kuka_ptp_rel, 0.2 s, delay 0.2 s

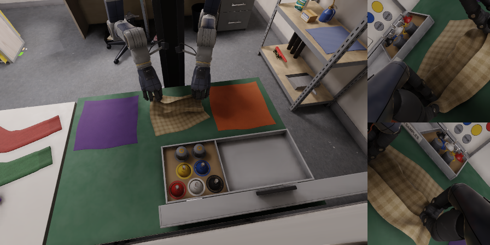R joints -43 -11 24 117 1 -69 5, 390 -107 54, 1 -1 -100, 96 28 1, 0, tips 20 52 120, 23 56 127, 8 51 126, -12 47 122, -28 49 109. L joints 30 -11 -49 110 -7 -65 -2, 399 61 37, 2 0 -100, -95 31 -2, 0, tips 15 -31 123, 20 -45 124, 3 -46 125, -12 -47 122, -27 -49 110. Torso joints 598. Base. Camera 904 -60 638, -53 7 -84, 14 99 -1

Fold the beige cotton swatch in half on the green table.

L: PTP_REL {A1 -0.10, A2 0.60, A3 -0.37, A4 0.55, A5 0.05, A6 -0.99, A7 0.55}
L: GRIP(0.5)
